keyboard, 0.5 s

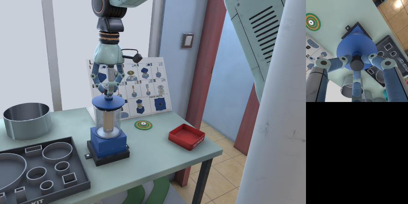R -119 253 625, 0 100 0, -66 0 -75, 23, tips 0 -20 146, 17 9 146, -17 10 146. Camera 503, 4 41 91, 99 -10 0

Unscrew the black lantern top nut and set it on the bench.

> r10 x15
